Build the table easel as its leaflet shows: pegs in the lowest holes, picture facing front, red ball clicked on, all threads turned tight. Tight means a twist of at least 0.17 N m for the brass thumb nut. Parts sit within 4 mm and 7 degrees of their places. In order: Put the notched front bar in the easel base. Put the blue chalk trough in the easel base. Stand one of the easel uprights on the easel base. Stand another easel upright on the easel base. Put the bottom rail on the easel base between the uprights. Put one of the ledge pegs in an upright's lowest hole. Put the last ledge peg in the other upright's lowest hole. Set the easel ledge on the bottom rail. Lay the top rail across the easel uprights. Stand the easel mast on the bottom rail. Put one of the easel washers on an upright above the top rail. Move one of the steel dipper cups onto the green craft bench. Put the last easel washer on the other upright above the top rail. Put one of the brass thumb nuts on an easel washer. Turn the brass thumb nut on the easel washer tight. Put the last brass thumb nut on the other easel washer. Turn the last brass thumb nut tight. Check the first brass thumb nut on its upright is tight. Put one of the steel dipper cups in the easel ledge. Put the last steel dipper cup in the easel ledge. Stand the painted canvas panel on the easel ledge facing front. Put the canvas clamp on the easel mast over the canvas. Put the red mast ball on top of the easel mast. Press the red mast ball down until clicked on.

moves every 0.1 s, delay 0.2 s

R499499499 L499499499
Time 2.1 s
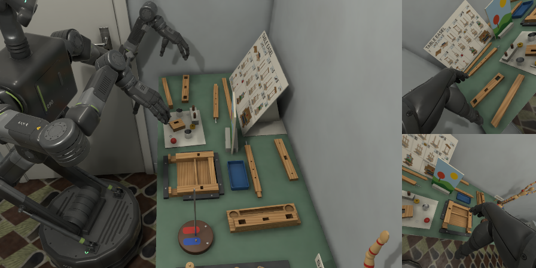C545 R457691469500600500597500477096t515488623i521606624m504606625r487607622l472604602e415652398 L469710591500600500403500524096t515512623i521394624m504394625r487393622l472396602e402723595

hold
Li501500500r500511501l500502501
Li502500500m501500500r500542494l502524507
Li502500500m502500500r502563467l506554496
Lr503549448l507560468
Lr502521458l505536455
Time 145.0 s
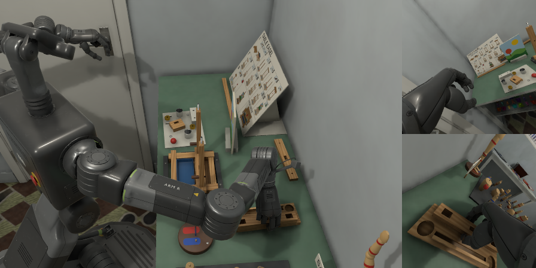C545 R557747400500600500512500401030t515524625i524568626m506569625r490541566l479539560e513678362 L404677541540591513414542471022t515472624i524434625m506435625r490460566l479461560e290660511

Rt502520494i499488497m499489496r500500497l501500497
Rt503528491i498485496m499487495
R500497500r500500497l501501497
R500492500t503527491i498486496m500487495r500500497
R500485500l500500498
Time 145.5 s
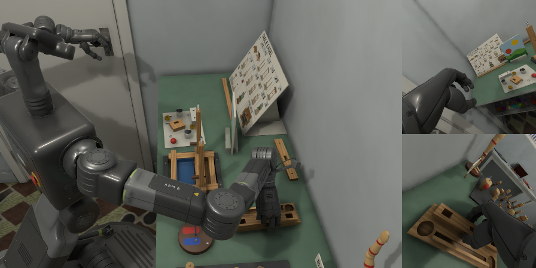C545 R557747400500600500512500401027t515526624i524567625m506567625r490541564l479539557e513678362 L404677541540591513414542471022t515472624i524434625m506435625r490460566l479461560e290660511

R500477501r500500497l500500498
R500473501
R500471500r499500497l500501498
R500478500
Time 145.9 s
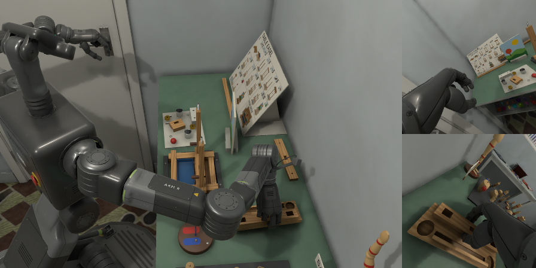C545 R557743400500600500512500401027t515526624i523567625m507567625r491540561l479540554e513677361 L404677541540591513414542471022t515472624i524434625m506435625r490460566l479461560e290660511

R500488500
R500496501r500501498l500501498
hold
hold
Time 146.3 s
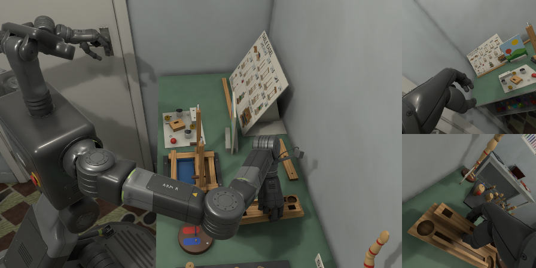C545 R557735400500600500512500401027t515526624i523567625m507567625r490540558l478541552e513674360 L404677541540591513414542471022t515472624i524434625m506435625r490460566l479461560e290660511

Rr500502499
R499496501500499500500
R496485506500495500500
R492472512501490500500
R488459517501485500500e500478497
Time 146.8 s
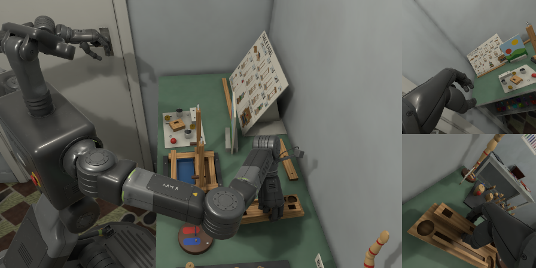C545 R557734400500600500513500401027t515526624i523567625m507567625r490543556l478542551e513674360 L404677541540591513414542471022t515472624i524434625m506435625r490460566l479461560e290660511

R485451521501482500500e500467498
R484447522501481500500e500461501
R484448522501481501500e498463501 Le500501500
R484448522501481501500e497464503
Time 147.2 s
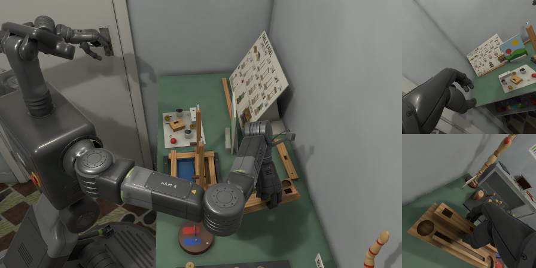C545 R553721406500600501530501405027t515526624i523567625m507567625r490543556l478542551e513666359 L404677541540591513414542471022t515472624i524434625m506435625r490460566l479461560e290660511

R485447523501481501500e496465504
R485447523502481500500e495466506
R485448523501482500500e494469504
R485447523501481500500e493469506
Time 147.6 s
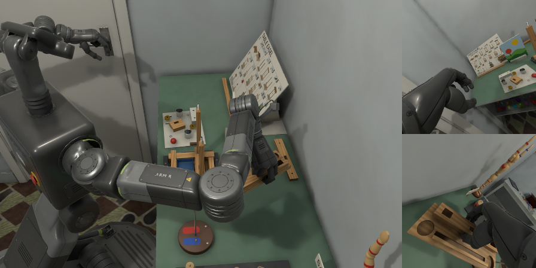C545 R547700415500600502554502416027t515526624i523567625m507567625r490543556l478542551e512652360 L404677541540591513414542471022t515472624i524434625m506435625r490460566l479461560e290659511

R484448524501481500500e491465507
R482453525501480501500e487461507
R478458528501480500500e485459509
R473469532501479500500e487467512
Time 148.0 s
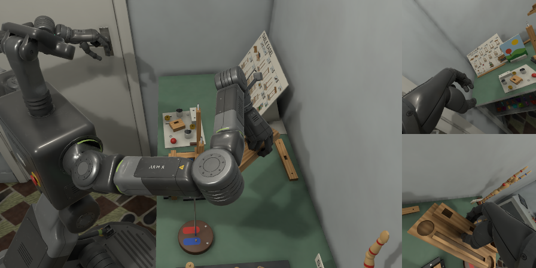C545 R541681424499600503573503432027t515526624i523567625m507567625r490543556l478542551e509640362 L404677541540591513414542471022t515472624i524434625m506435625r490460566l479461560e290660511

R468480535501480500500e492477516
R464491536500479500500e496485518
R462497535500479500500e497488519
R460500533499479500500
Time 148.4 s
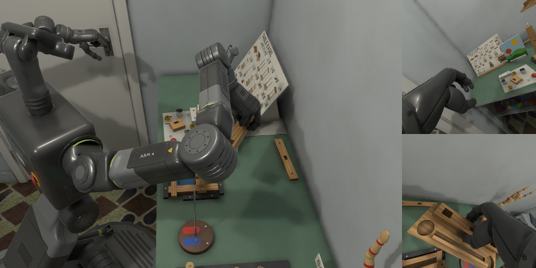C545 R530668436498600504589503455027t515526624i523567625m507567625r490543556l478542551e504627367 L404677541540591513414542471022t515472624i524434625m506435625r490460566l479461560e290660511

R459501529498480500500
R458501526497480500500
R459503522497480500500
R466507518498483500500
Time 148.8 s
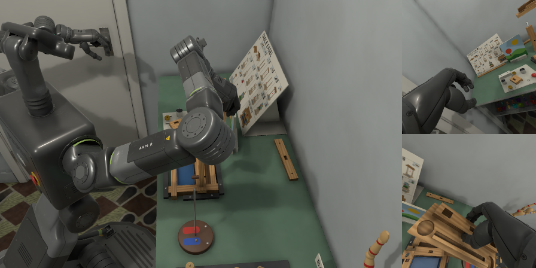C545 R515668449499600501598502481027t515526624i523567625m507567625r490543556l478542551e503622375 L404677541540591513414542471022t515472624i524434625m506435625r490460566l479461560e290660511

R475511513498488500500
R487509507499494501500
Re498497502
R500500499
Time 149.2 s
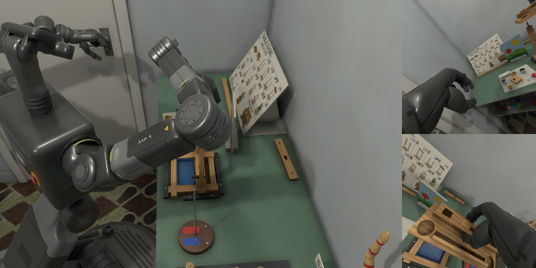C545 R501671456500600497600501504027t515526624i523567625m507567625r490543556l478542551e502620382 L404677541540591513414542471022t515472624i524434625m506435625r490460566l479461560e290660511

hold
hold
hold
hold
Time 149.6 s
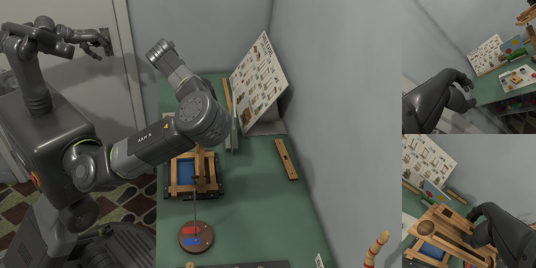C545 R499672457499600497600501506027t515526624i523567625m507567625r490543556l478542551e502619382 L404677541540591513414542471022t515472624i524434625m506435625r490460566l479461560e290660511

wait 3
R501504499
R502510499499499500500
R502515498
R502515498
R501512499500500500500
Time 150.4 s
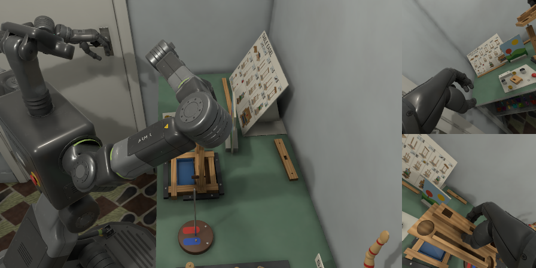C545 R499674457499600497600501506027t515526624i523567625m507567625r490543556l478542551e502620382 L404677541540591513414542471022t515472624i524434625m506435625r490460566l479461560e290660511

R501509499
R501506500
R501504499
hold
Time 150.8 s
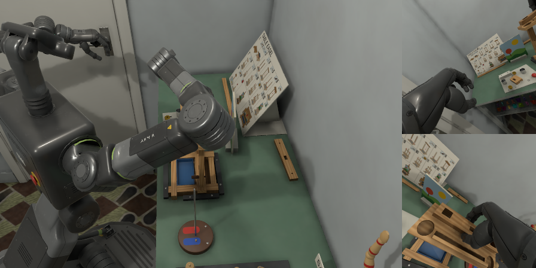C545 R500680456499600496600501507027t515526624i523567625m507567625r490543556l478542551e504622383 L404677541540591513414542471022t515472624i524434625m506435625r490460566l479461560e290660511

R500500499
hold
hold
hold
hold
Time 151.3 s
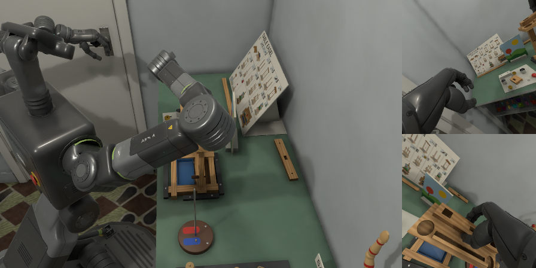C545 R499681456499600496600501507027t515526624i523567625m507567625r490543556l478542551e504623383 L404677541540591513414542471022t515472624i524434625m506435625r490460566l479461560e290660511

hold
hold
R501498499
hold
hold
R501499499m499488496
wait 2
R501500500
R501502500500501500500
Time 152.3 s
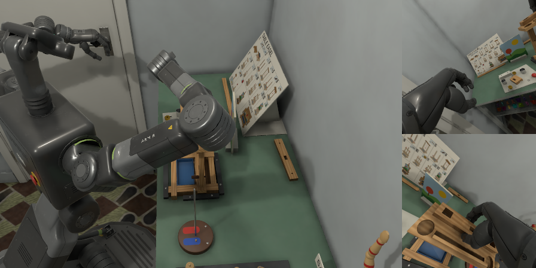C545 R499681456499600496600501507027t515526624i523567625m506567625r490543556l478542551e504623383 L404677541540591513414542471022t515472624i524434625m506435625r490460566l479461560e290660511

R501503500
R500504499
R500503499
R501503499
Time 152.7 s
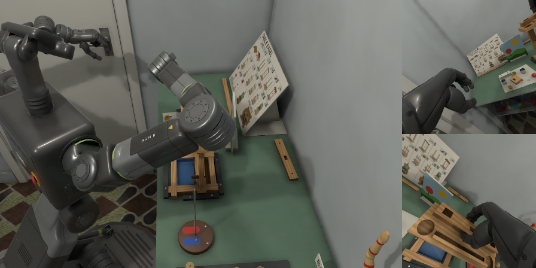C545 R500682456499600497600501506027t515526624i523567625m506567625r490543556l478542551e504623384 L404677541540591513414542471022t515472624i524434625m506435625r490460566l479461560e290660511

R501502500
hold
hold
hold
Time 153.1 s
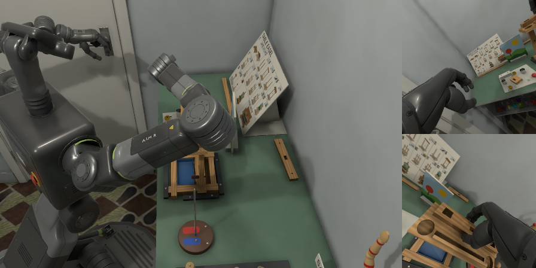C545 R499684456499600496600501506027t515526624i523567625m506567625r490543556l478542551e505623384 L404677541540591513414542471022t515472624i524434625m506435625r490460566l479461560e290660511

R501500500
R501503500499499500500
R501508500
R500513500
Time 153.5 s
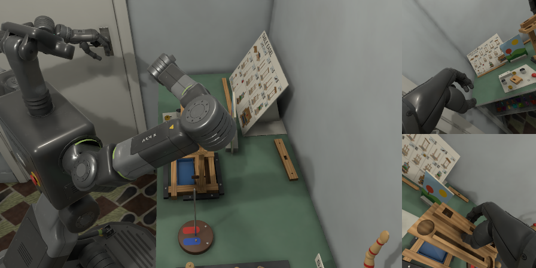C545 R499684456500600496600501506027t515526624i523567625m506567625r490543556l478542551e505624384 L404677541540591513414542471022t515472624i524434625m506435625r490460566l479461560e290660511

R501517500
R501520500
R501522499e503506506
R500523499
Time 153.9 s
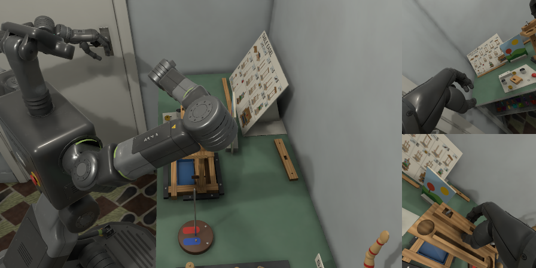C545 R499690456500600496600501507027t515526624i523567625m506567625r490543556l478542551e506625386 L404677541540591513414542471022t515472624i524434625m506435625r490460566l479461560e290660511

R500523499
R500524499
R501523500
R501524500
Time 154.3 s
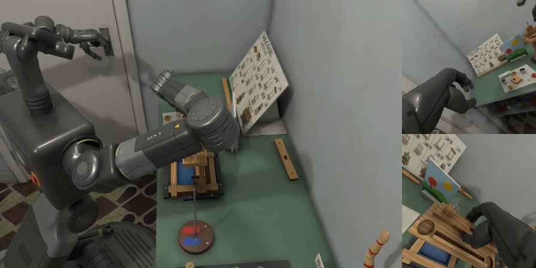C545 R499699456500600496600500507027t515526624i523567625m506567625r490543556l478542551e507628388 L404677541540591513414542471022t515472624i524434625m506435625r490460566l479461560e290660511

R501523500
R501523499
R500523499
R500523499e502509510
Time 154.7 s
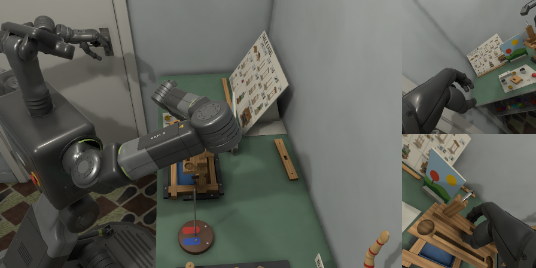C545 R500709457500600496600501507027t515526624i523567625m506567625r490543556l478542551e509633391 L404677541540591513414542471022t515472624i524434625m506435625r490460566l479461560e290660511

R500523499
R501522499
R501518500
R501513500
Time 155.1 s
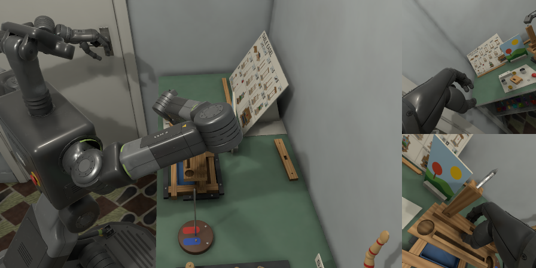C545 R499718456500600496600500507027t515526624i523567625m506567625r490543556l478542551e511637395 L404677541540591513414542471022t515472624i524434625m506435625r490460566l479461560e290660511

hold
R500502499
R500500499
hold
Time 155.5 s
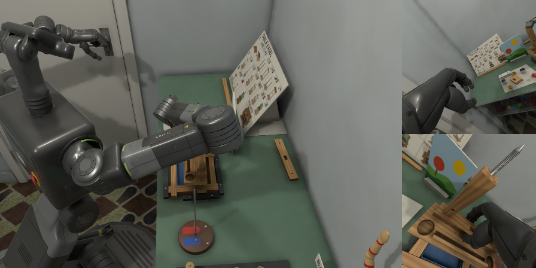C545 R499723457500600496600500507027t515526624i523567625m506567625r490543556l478542551e512640397 L404677541540591513414542471022t515472624i524434625m506435625r490460566l479461560e290660511

hold
R501501500t501521494i499489497m500490497
Rt500507498i500496499m500497499
Rt500499500i500501500m500501500
Rt500499500i500501500m500501500
Rt500499500i500502500m500502500
